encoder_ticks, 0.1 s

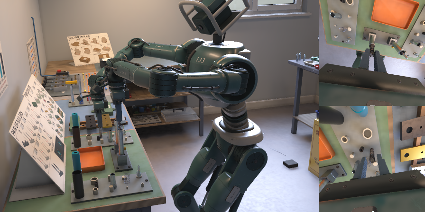R joints 100 38 -122 82 -78 66 -141, 527 -247 864, 0 0 -100, 1 -100 0, 28. L joints 99 23 -93 93 98 -90 71, 460 57 998, 0 0 -100, 1 -100 0, 13. Torso joints 382. Base. Camera 581 1391 1498, -20 -92 -33, -98 22 -3
3184,2483,663,2986,1160,2800,442,28,3173,2310,992,3109,3166,1019,2852,13,382,0,0,2048

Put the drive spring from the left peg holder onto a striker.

3183,2483,663,2986,1160,2799,442,28,3152,2311,981,3115,3145,1038,2855,0,383,0,0,2048
